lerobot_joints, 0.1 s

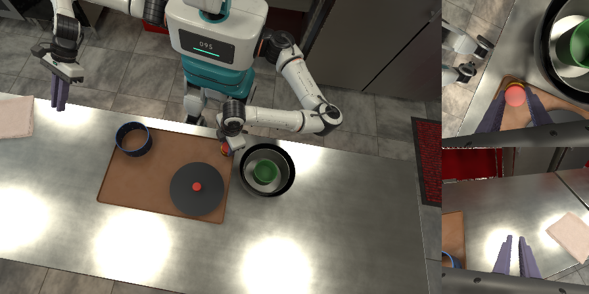R joints 138 73 -115 118 -104 80 59, 514 -388 1148, 64 -18 -75, -26 -96 0, 14. L joints 89 45 -75 114 -84 103 -156, 402 181 1012, 0 0 -100, 72 70 0, 43. Torso joints 373. Camera 744 246 1883, -36 -10 -93, -34 94 3
{"right_j1.pos": 137.8, "right_j2.pos": 73.2, "right_j3.pos": -115.2, "right_j4.pos": 118.5, "right_j5.pos": -104.4, "right_j6.pos": 80.4, "right_j7.pos": 58.8, "right_grip.pos": 11, "left_j1.pos": 89.5, "left_j2.pos": 45.5, "left_j3.pos": -75.3, "left_j4.pos": 114.3, "left_j5.pos": -84.3, "left_j6.pos": 103.0, "left_j7.pos": -156.2, "left_grip.pos": 34, "t1.pos": 372.9}

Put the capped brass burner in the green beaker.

{"right_j1.pos": 137.8, "right_j2.pos": 73.3, "right_j3.pos": -115.2, "right_j4.pos": 118.5, "right_j5.pos": -104.4, "right_j6.pos": 80.4, "right_j7.pos": 58.8, "right_grip.pos": 11, "left_j1.pos": 89.8, "left_j2.pos": 45.2, "left_j3.pos": -75.1, "left_j4.pos": 114.1, "left_j5.pos": -83.9, "left_j6.pos": 103.4, "left_j7.pos": -156.2, "left_grip.pos": 26, "t1.pos": 373.1}
